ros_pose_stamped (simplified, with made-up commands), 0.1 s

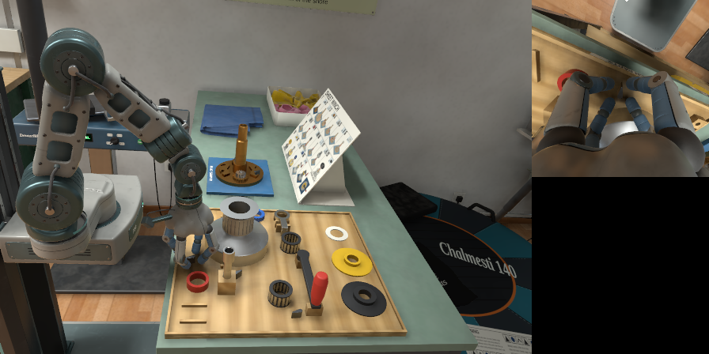R 324 -90 873, 4 1 -100, 34 94 3, 34, tips 0 -27 157, 26 0 157, 0 27 157, -27 0 157. Base. Camera 374 -851 1550, 13 86 -50, 99 -9 10
pose: {position: {x: 0.3240, y: -0.0903, z: 0.8726}, orientation: {x: 0.175, y: 0.984, z: 0.010, w: 0.018}}
gripper: {position: 0.0342}
thumb: {thumb_x: 0.0000, thumb_y: -0.0267, thumb_z: 0.1574}
index: {index_x: 0.0265, index_y: 0.0000, index_z: 0.1572}
middle: {middle_x: 0.0000, middle_y: 0.0265, middle_z: 0.1573}
ring: {ring_x: -0.0268, ring_y: 0.0000, ring_z: 0.1570}
base: {forward: 0.0000, left: 0.0000, turn_left: 0.000}

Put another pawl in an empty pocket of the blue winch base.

pose: {position: {x: 0.3228, y: -0.0910, z: 0.8726}, orientation: {x: 0.088, y: 0.996, z: 0.004, w: 0.012}}
thumb: {thumb_x: 0.0000, thumb_y: -0.0266, thumb_z: 0.1574}
index: {index_x: 0.0262, index_y: 0.0000, index_z: 0.1572}
middle: {middle_x: 0.0000, middle_y: 0.0267, middle_z: 0.1572}
ring: {ring_x: -0.0269, ring_y: 0.0000, ring_z: 0.1569}
base: {forward: 0.0002, left: 0.0000, turn_left: 0.000}
